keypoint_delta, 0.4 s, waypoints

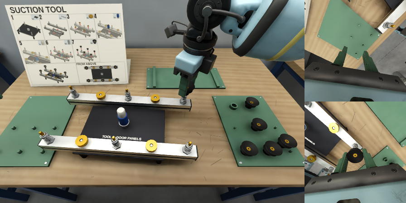R 101 288 298, 0 100 0, 60 0 80, 42. L -389 264 217, 0 100 0, 37 0 -93, 46. Base. Head 0 50. Camera 1282, 0 76 65, 100 0 0

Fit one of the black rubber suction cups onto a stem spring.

R500502500504499505496499495 L500500500 B500500500
